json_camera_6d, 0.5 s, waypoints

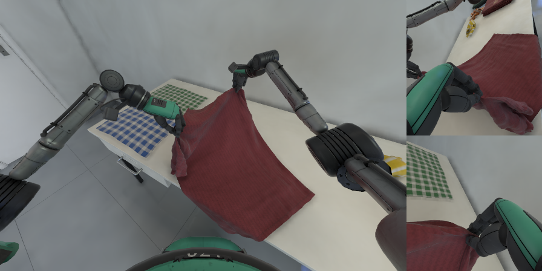R 157 -231 661, -4 52 86, -23 -84 50, 0, tips 14 32 124, 21 47 124, 3 48 126, -12 47 122, -28 49 109. L -94 -8 466, 15 66 73, -99 14 7, 0, tips 14 -46 123, 22 -52 125, 4 -51 126, -12 -47 122, -27 -49 109. Base. Head 0 43. Camera 1354, 0 -68 -73
{"right": {"position": [0.157, -0.231, 0.661], "rotation": [-0.972, 0.177, -0.151, -0.230, -0.837, 0.496], "gripper": 0.000, "thumb": [0.014, 0.032, 0.124], "index": [0.021, 0.047, 0.124], "middle": [0.003, 0.048, 0.126], "ring": [-0.012, 0.047, 0.122], "little": [-0.028, 0.049, 0.109]}, "left": {"position": [-0.094, -0.008, 0.466], "rotation": [0.053, 0.735, -0.676, -0.987, 0.139, 0.074], "gripper": 0.000, "thumb": [0.014, -0.046, 0.123], "index": [0.022, -0.052, 0.125], "middle": [0.004, -0.051, 0.126], "ring": [-0.012, -0.047, 0.122], "little": [-0.027, -0.049, 0.109]}, "base": [0.000, 0.000, 0.000], "head": [-0.001, 0.752]}

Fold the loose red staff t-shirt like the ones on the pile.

{"right": {"position": [0.158, -0.264, 0.627], "rotation": [-0.973, 0.177, -0.150, -0.230, -0.838, 0.496], "gripper": 0.000, "thumb": [0.019, 0.067, 0.108], "index": [0.019, 0.029, 0.115], "middle": [0.005, 0.037, 0.120], "ring": [-0.012, 0.048, 0.122], "little": [-0.028, 0.050, 0.109]}, "left": {"position": [-0.095, -0.041, 0.431], "rotation": [0.054, 0.736, -0.675, -0.988, 0.139, 0.073], "gripper": 0.000, "thumb": [0.020, -0.077, 0.105], "index": [0.019, -0.034, 0.117], "middle": [0.005, -0.039, 0.120], "ring": [-0.012, -0.047, 0.122], "little": [-0.027, -0.049, 0.109]}, "base": [0.000, 0.000, 0.000], "head": [-0.001, 0.752]}
